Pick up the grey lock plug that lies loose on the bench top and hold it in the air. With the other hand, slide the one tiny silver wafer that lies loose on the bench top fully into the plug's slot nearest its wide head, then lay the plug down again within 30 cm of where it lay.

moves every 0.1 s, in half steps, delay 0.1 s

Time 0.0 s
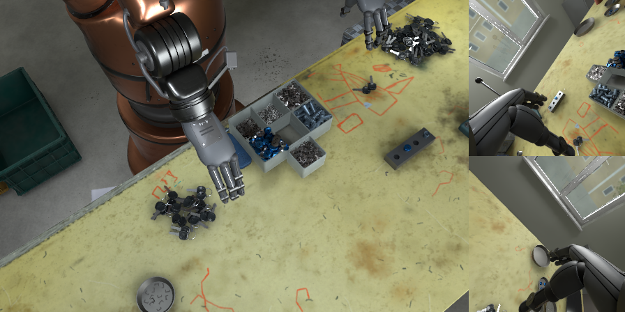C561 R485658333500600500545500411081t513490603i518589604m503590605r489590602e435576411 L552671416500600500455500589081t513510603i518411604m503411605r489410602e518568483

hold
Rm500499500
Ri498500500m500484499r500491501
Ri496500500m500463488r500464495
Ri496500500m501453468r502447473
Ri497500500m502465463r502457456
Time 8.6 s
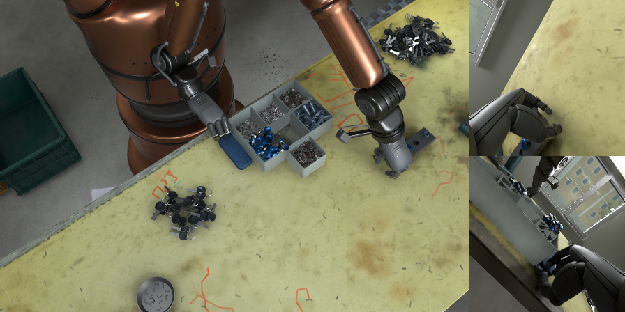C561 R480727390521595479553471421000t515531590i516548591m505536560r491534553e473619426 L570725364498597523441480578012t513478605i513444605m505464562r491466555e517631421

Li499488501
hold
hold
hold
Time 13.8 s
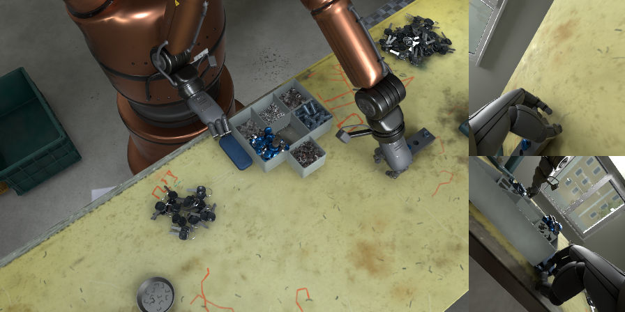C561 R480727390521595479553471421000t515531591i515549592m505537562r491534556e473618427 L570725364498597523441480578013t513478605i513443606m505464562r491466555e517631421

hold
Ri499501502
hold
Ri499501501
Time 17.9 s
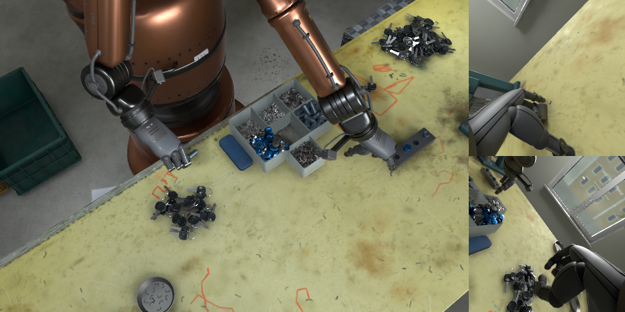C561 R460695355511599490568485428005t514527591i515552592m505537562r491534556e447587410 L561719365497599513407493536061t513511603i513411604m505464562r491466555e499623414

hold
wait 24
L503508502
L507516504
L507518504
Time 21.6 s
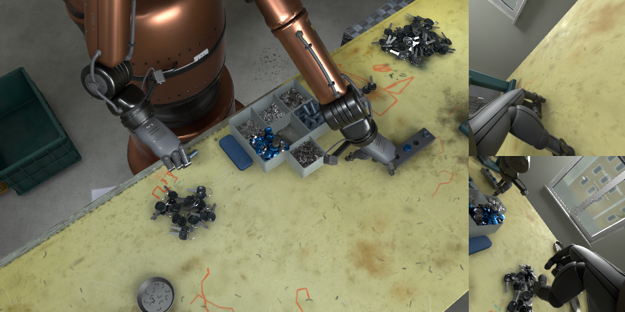C561 R460695355511599490568485428005t514527591i515552592m505537562r491534556e447587410 L563726365497599512407493536061t513511603i513411604m505464562r491466555e500629413

L500504500
hold
hold
Li501502501
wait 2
L499504502
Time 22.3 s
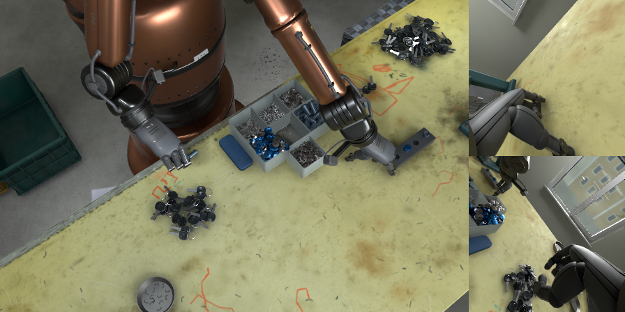C561 R460695355512599490568485428005t514527591i515552592m505537562r491534556e447587410 L563726365498599512407494536061t513511603i513410604m505464562r491466555e500630413

Li501502501
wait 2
L477504480i501503501
L456504460499498502500
L447504452499496502500
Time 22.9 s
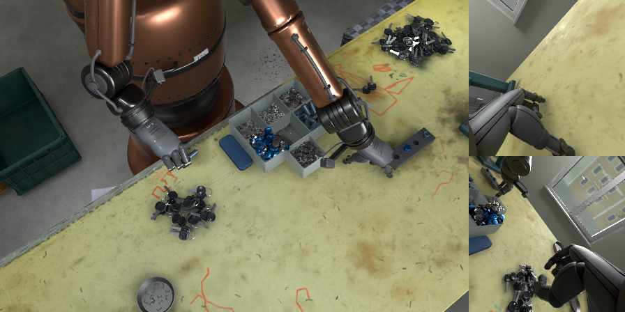C561 R460695355511599490568485428005t514527591i515552592m505537562r491534556e447587410 L560726362498599512407494535061t513511603i512410604m505464562r491466555e499630413

L446504454
L444504458
L442504461
L437504465501504503500
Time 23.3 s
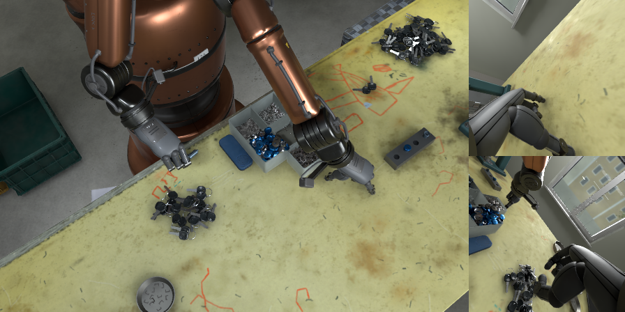C561 R460695355511599490568485428005t514527591i515552592m505537562r491534556e447587410 L547726352498599511406494534061t513511603i512410603m505464562r491466555e491636411

L435504469501506503500i502504501
L432504474501510503500
L432504478501512503500
L430504485502514501500i501505501
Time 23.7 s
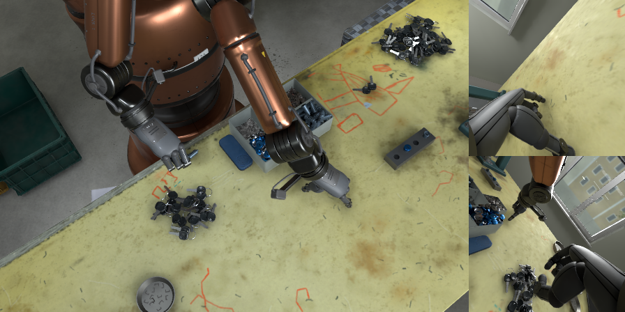C561 R460695355511599490568485428005t514527591i515552592m505537562r491534556e447587410 L535726346498599512408494539061t513511603i513411603m505464562r491466555e485636410

L429504491502518501500i501506502
L428504500501524503500i501508502
L427504506501528503500i502509503
L428504511501530503500i502510503
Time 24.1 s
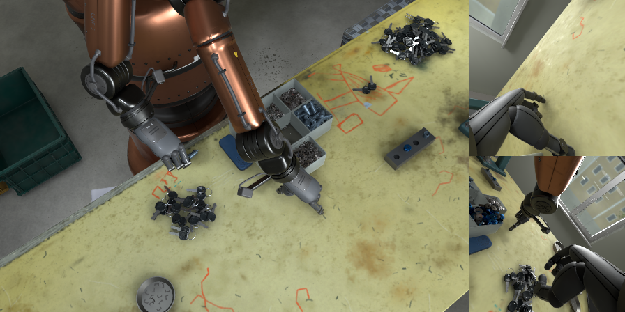C561 R460695355511599490568485428005t514527591i515552592m505537562r491534556e447587410 L520726345500599512415494552060t513511603i513413604m505464562r491466555e475632409

L433504512501528503500i502510503
L455506509503518502500i501510502
hold
hold
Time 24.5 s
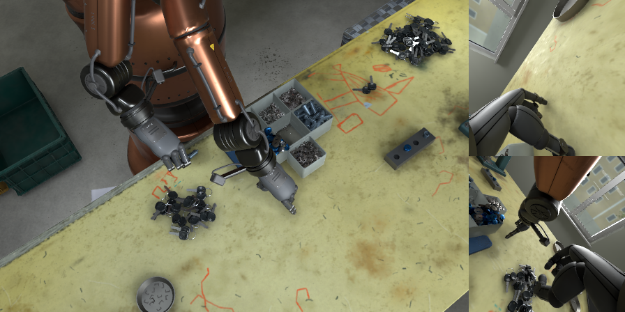C561 R460695355512599490568485428005t514527591i515552592m505537562r491534556e447587410 L510726346503599512424494565058t513511603i513418605m505464562r491466555e467627410

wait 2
Li502507501
L498504503
L497486505i502507502
L499464506501502503500
L503448506i500495499
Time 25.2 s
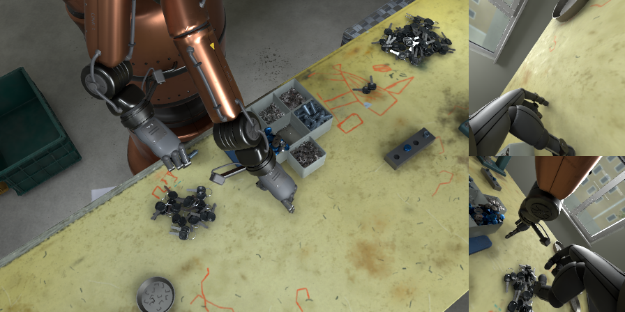C561 R460695355511599490568485428005t514527591i515552592m505537562r491534556e447587410 L509725347502599512424494565055t513511603i514423606m505464562r491466555e467625410

L504450509502502501500i499489497
L503470506502502501500i498488497
L501490503500502500500
hold
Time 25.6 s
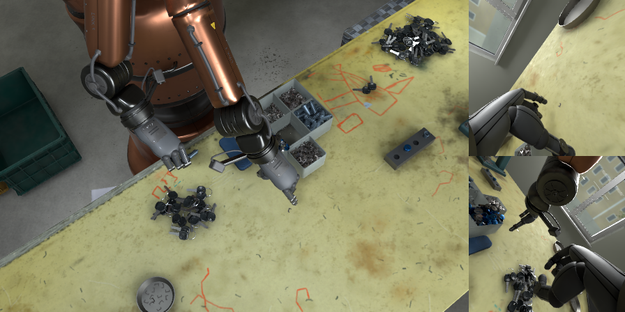C561 R460695355512599490568485428005t514527591i515552592m505537562r491534556e447587410 L510715348502599513426493566060t513511603i514414605m505464562r491466555e467616412

hold
hold
hold
Le488506500
Le477512500
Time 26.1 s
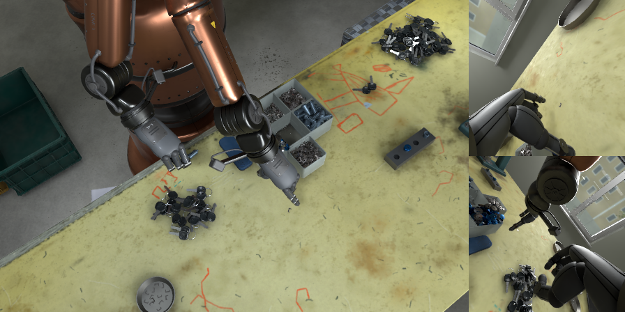C561 R460695355511599490568485428005t514527591i515552592m505537562r491534556e447587410 L510715348502599512426493567061t513511603i513411604m505464562r491466555e467616412

L500498500
Le479512499
Le475516499
Le477516500
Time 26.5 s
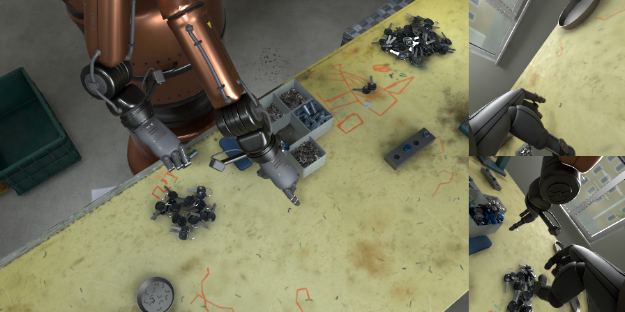C561 R460695355511599490568485428005t514527591i515552592m505537562r491534556e447587410 L510715348502599512426493567061t513511603i513411604m505464562r491466555e463618412

L500498500e477518500
R499498495500498500500 L503492499t500490502i500505502e480510502
R493500468502494501500 L506460501t500483502i500511502
R485502438502490501500 L511424504t500484501i500511501
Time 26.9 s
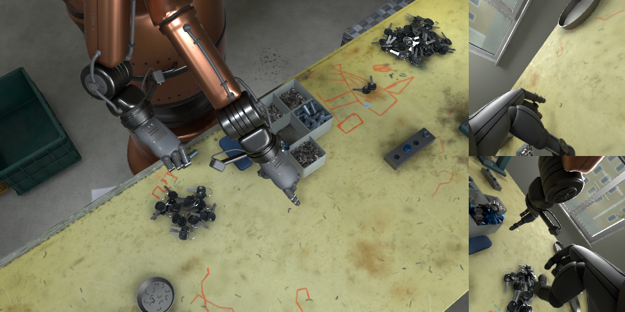C561 R460695355511599490568485428005t514527591i515552592m505537562r491534556e447587409 L510715348502599512426493567059t513509603i513412604m505464562r491466555e458621412

R478502422501488503500e466518447 L511412516496500502500t500489500i500511500
R481500422501486503500e467522450 L506420534492500505500t500490500i500510500
R490500422501486503500e467526453 L501444561487502511500i500511500
R501502427502486504500e476532458 L493470584484502516500t500494500i500510500
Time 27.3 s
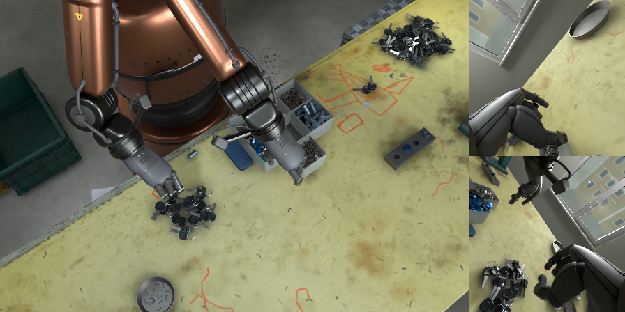C561 R456695339510599492574487435005t514527591i515552592m505537562r491534556e440590398 L512698352500600509426494567034t513491605i513427606m505464562r491466555e459605416

R534504450502484504500e498530476 L487484597480502518500t500498500i500504500
R564504477501482503500e517528491 L483490597480504518500t500498500i500503500
R579504496501482503500e527524505 L476492595480504518500t500498499i500505499
R581504504501484503500 L465494586477504519500t500490498i501513498m500500498r500500498
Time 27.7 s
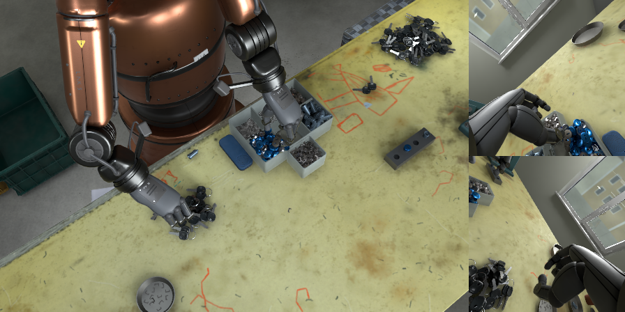C561 R465696328508600495583490445005t514527591i515552592m505537562r491534556e440598393 L509693373486599493429495570024t513486605i513436606m505464562r491466555e485580432

R580504505501486503500 L442498563476504521500t500499500i500499500m500499500r500501500
R582504506502486504500 L421504539479504520500m500500501r500500501
R580504505502484504500 L412508523480502518500r500500501
R579508507501484503500 L409510516480502518500i500498500
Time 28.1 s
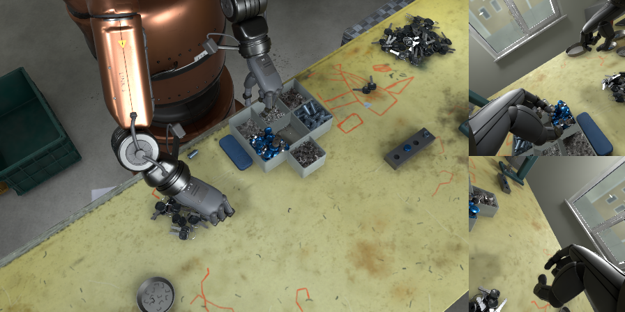C561 R480697329506600497588493454005t514527591i515552592m505537562r491534556e445602394 L497693384473594479431497573019t513483604i513439605m505463562r491466555e496578438

R577516511501486503500 L409512514480504518500e491530464
R574526516501488503500 L412520511481504517500e481540454
R567536521500492500500 L425540502486502512500
R558546525500494500500 L440562492490502508500
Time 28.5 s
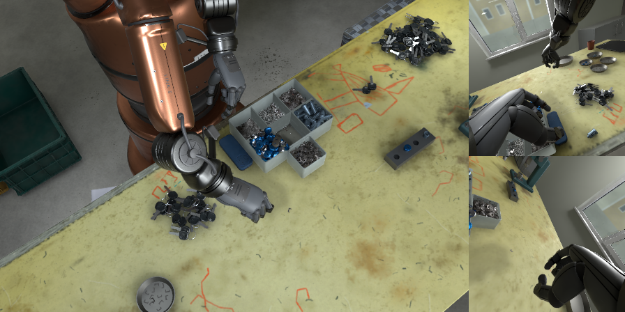C561 R497700331504600498593496464005t514527591i515552592m505537562r491534556e452611396 L477695387461585466433499574022t513484605i513437605m505464563r491466555e494584431

R554550527500494500500 L455576483
R555554528502494501500 L467584478497500501500
R554554527501494503500 L474586478e488596453
R549550527499494502500 L475582479e506592466
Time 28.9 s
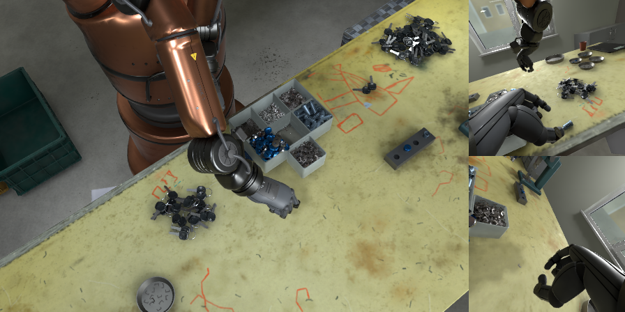C561 R510711337503600499595497468005t514527591i515552592m505537562r491534556e457622398 L466711383457582462434500575022t513484605i513437605m505464563r491466555e489602418

R531530518 L484550488
hold
hold
hold
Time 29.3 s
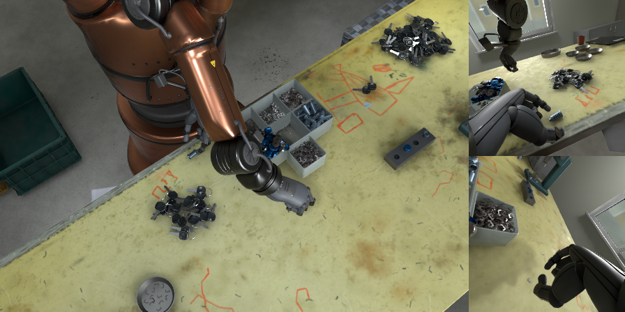C561 R517718340502600499596498471005t514527591i515552592m505537562r491534556e460630399 L462722380457582462434500575022t513484605i513437605m505464563r491466555e489615413

R500506500 L495500501500498500500e503504499
R500510500 L487502499e504508498
R497512501 L482502499500496500500e504510498
R497512501 L484500500e505512499
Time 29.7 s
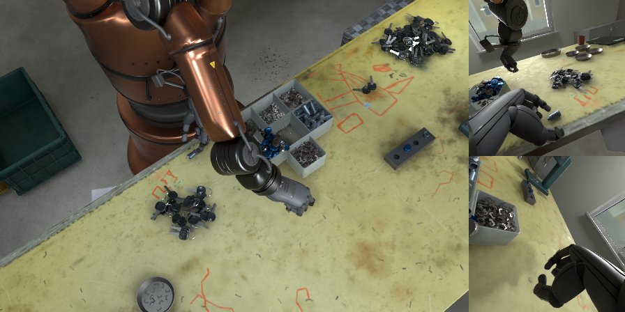C561 R517720340502600499596498471005t514527591i515552592m505537562r491534556e460631399 L461723380458582461433500574022t513484605i513437605m505464563r491466555e489616413

R499514502 L487504499500498500500e499512497
R501510503 L491508499
R499506502 L495508501
hold
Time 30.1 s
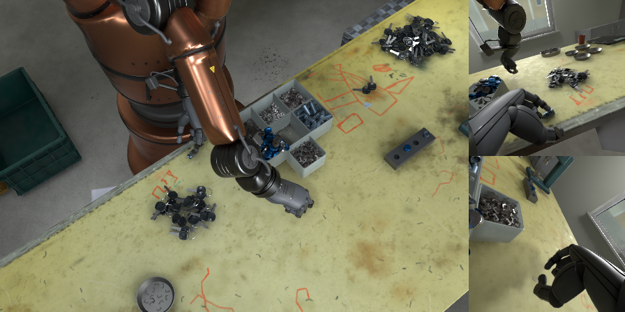C561 R517722341502600499596497471005t514527591i515552592m505537562r491534556e459633399 L458724380458582461432500573022t513484605i513437605m505464563r491466555e489618412

R500500500
hold
Li499501500
hold
L500502500
hold
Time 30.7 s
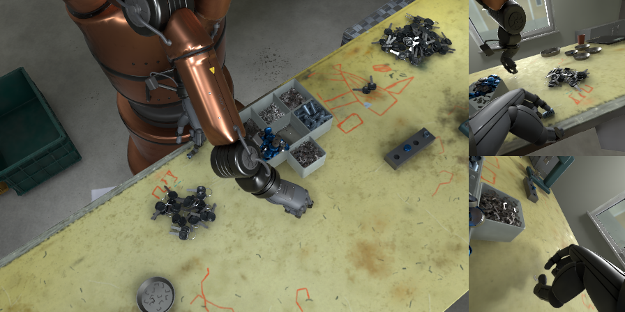C561 R517723341502600499596497471005t514527591i515552592m505537562r491534556e459633398 L458724380458582460432501573022t513484605i513436605m505464563r491466555e489619412

Li500502500
hold
hold
L500502500
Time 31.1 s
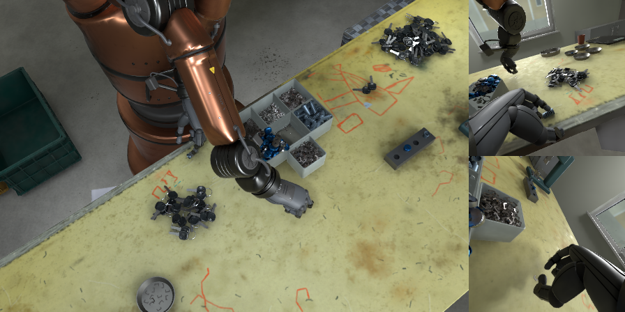C561 R517723341502600499596497471005t514527591i515552592m505537562r491534556e459633398 L458724380458582460432501573022t513484605i513437605m505464563r491466555e489619412

L502502497
L505502496i499501500
L505502496
hold
